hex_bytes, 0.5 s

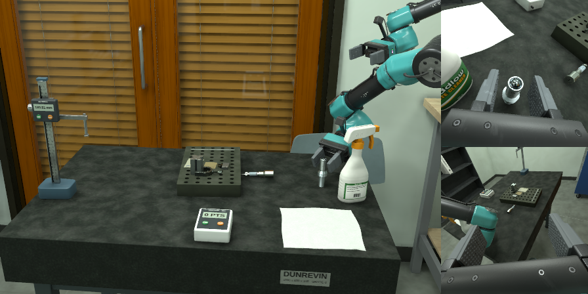R 489 344 1682, -87 20 -44, -45 2 89, 94. L 312 602 1358, -65 42 -63, -69 1 72, 46. Camera 1538, 0 38 93, 100 0 0

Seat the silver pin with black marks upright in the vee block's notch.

80080080080080080000080080080E800800800EFA
